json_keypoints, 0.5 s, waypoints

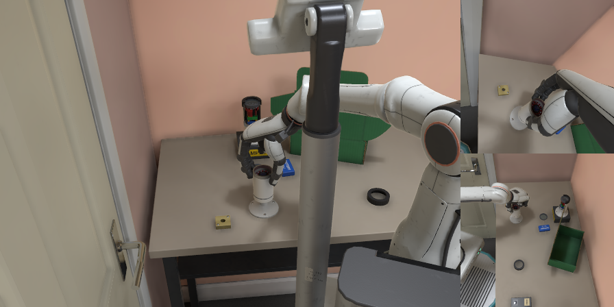R 325 374 120, -1 0 -100, 30 95 0, 45, tips 23 32 177, 33 97 178, 9 99 178, -15 61 80, -31 59 73. Base. Camera -612 58 854, 76 33 -56, 36 -93 -5
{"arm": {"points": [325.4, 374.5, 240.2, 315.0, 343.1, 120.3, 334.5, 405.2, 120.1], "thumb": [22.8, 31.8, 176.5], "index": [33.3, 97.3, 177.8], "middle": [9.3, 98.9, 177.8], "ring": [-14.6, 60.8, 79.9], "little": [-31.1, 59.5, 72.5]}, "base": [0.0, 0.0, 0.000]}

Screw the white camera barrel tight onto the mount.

{"arm": {"points": [325.3, 373.4, 242.5, 309.6, 354.6, 122.4, 342.9, 392.4, 122.7], "thumb": [22.7, 55.1, 170.8], "index": [31.4, 85.4, 174.7], "middle": [8.9, 86.6, 173.9], "ring": [-14.9, 61.3, 79.6], "little": [-30.0, 58.5, 72.9]}, "base": [0.0, -0.2, 0.000]}
